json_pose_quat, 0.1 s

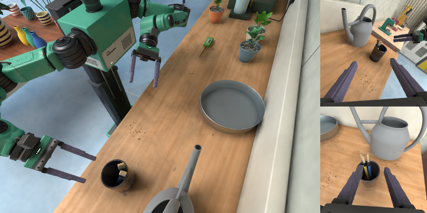R 356 -485 1117, 74 20 -64, 23 -97 -3, 51. L 351 -155 1154, 32 -86 -40, -73 -50 48, 80. Camera 629 -470 1584, -33 47 -82, 88 48 -8
{"right": {"position": [0.356, -0.485, 1.117], "rotation": [0.064, -0.901, -0.096, -0.419], "gripper": 0.051}, "left": {"position": [0.351, -0.155, 1.154], "rotation": [0.421, 0.791, -0.274, 0.348], "gripper": 0.080}}

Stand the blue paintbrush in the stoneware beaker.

{"right": {"position": [0.349, -0.487, 1.134], "rotation": [0.067, -0.900, -0.095, -0.419], "gripper": 0.078}, "left": {"position": [0.352, -0.155, 1.154]}}
